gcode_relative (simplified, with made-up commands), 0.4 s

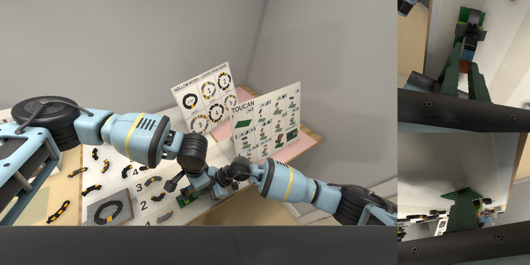R 336 10 19, -19 73 -65, -97 -26 -1, 0. L 344 15 95, 0 0 -100, 86 51 0, 15. Base. Head 0 48. Camera 144 0 594, 67 0 -74, 0 -100 0

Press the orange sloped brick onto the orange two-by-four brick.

T1 G91 G1 X0.0 Y0.0 Z0.0 A0.0 B0.0 C0.0 S0.5
T2 G91 G1 X1.2 Y1.1 Z0.2 A0.0 B0.0 C0.0 S0.0
